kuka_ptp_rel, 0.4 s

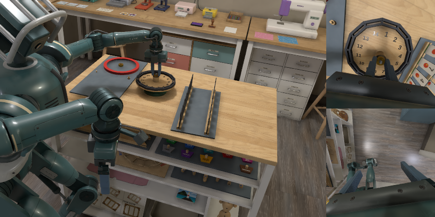R joints -7 119 25 116 -57 91 -145, 342 -337 253, 0 0 -100, 0 -100 0, 110. L joints 75 68 -63 70 -98 96 77, 489 526 105, 6 -2 -100, 97 -23 6, 23. Torso joints 315. Base. Camera 424 -905 835, 7 83 -55, 100 -3 7

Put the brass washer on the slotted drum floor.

R: PTP_REL {A1 0.09, A2 -0.12, A3 -0.07, A4 0.04, A5 -0.06, A6 0.04, A7 -0.02}
L: PTP_REL {A1 2.02, A2 -3.63, A3 -1.36, A4 -3.99, A5 -2.74, A6 4.41, A7 -0.67}
L: GRIP(0.0)
